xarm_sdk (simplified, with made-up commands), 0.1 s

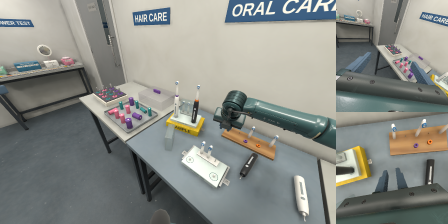R 537 -301 133, 37 -26 -89, -58 -82 0, 22. L 413 464 392, 97 11 -19, 12 -99 4, 110. Base. Head -3 34. Camera 118 -4 521, 82 -4 -57, -5 -100 0
right.set_servo_cartesian([536.9, -300.6, 133.1, -179.7, -26.7, -35.5])
right.set_gripper_position(167)
left.set_servo_cartesian([413.2, 464.4, 391.9, 167.4, -78.6, 19.5])
left.set_gripper_position(850)
base.move(0.0, 0.0, 0.0)
head.move(-3.0, 34.4)

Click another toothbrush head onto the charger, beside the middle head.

right.set_servo_cartesian([573.7, -339.8, 133.1, -180.2, -27.0, -30.8])
left.set_servo_cartesian([413.1, 464.3, 391.8, 167.5, -78.6, 19.4])
base.move(0.0, 0.1, 0.0)
